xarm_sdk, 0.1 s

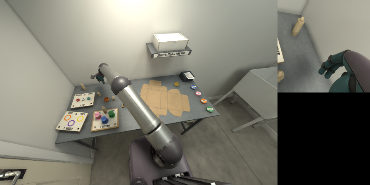R 726 385 146, 0 0 -100, 76 65 0, 39, tips 15 20 125, 24 74 125, 6 74 126, -10 41 65, -21 39 60. Base. Camera 18 141 786, 62 -11 -78, -17 -98 0
arm.set_servo_cartesian([725.9, 384.6, 145.9, 179.8, 0.1, 130.5])
arm.set_gripper_position(343)
arm.move_thumb(15.2, 19.8, 124.5)
arm.move_index(23.9, 73.5, 125.5)
arm.move_middle(5.7, 73.7, 125.7)
arm.move_ring(-9.5, 40.7, 65.4)
arm.move_little(-21.4, 38.9, 59.6)
base.move(0.0, 0.0, 0.0)

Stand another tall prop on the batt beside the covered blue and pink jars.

arm.set_servo_cartesian([726.0, 385.1, 145.7, 179.8, 0.1, 130.5])
arm.set_gripper_position(346)
arm.move_thumb(15.4, 19.6, 124.6)
arm.move_index(24.0, 74.3, 125.5)
arm.move_middle(5.7, 73.5, 125.7)
arm.move_ring(-9.6, 40.6, 64.8)
arm.move_little(-21.0, 39.2, 59.7)
base.move(9.4, 56.4, 0.0)
